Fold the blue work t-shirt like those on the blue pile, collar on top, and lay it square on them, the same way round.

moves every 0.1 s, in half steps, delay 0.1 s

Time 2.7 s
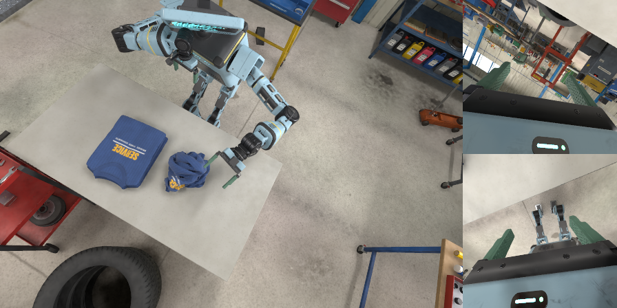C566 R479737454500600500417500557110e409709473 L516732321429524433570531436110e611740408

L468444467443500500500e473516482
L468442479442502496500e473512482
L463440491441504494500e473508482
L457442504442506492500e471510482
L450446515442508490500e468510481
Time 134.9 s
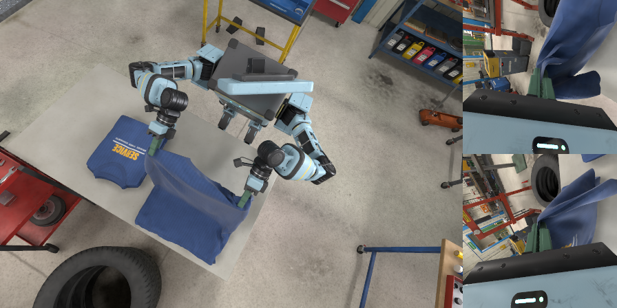C566 R461703331466567434531574560003e437704420 L542703290467567434531574560003e627706327

R527552550523500488500 L525552551526500489500
R527554550523500488500e489498518 L524554553524500490500
R527552550523500488500e492482526 L526554552523500488500e519508500
R526550552523500488500e492480526 L526552552523502488500e521496506
R526552552525500487500e491494518 L524550553525502487500e516498505
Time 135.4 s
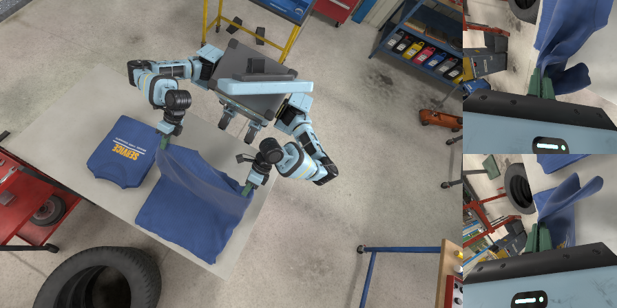C566 R469719346475584452539554575003e434703425 L549719305476584452538554575003e632708328

R526552552525500487500e493506511 L524550551525500487500e520498504
R528552552523500488500e492500513 L524552551525500487500e522496508
R527546548521500489500e492498515 L525548549521500489500
R517528530515500493500e496498508 L517528532515500493500
R504510511 L506512511
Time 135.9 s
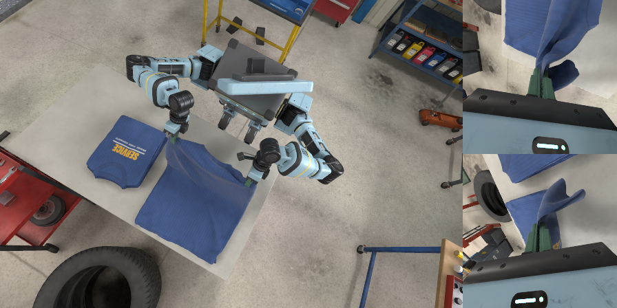C566 R475731358484594469543535583003e432703428 L555731317485594469543534583003e636708329

hold
hold
L500498500
hold
hold
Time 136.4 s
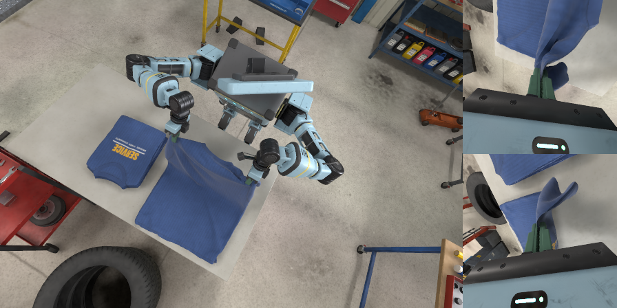C566 R476732360485595472543532584003e432703428 L556733319486595472543531584003e636709329

hold
hold
hold
hold
hold
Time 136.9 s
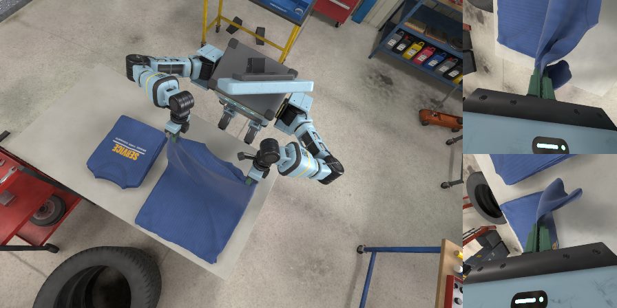C566 R476732360485595472543532584003e432703428 L556732319486595472543532584003e636709329

hold
hold
hold
hold
hold
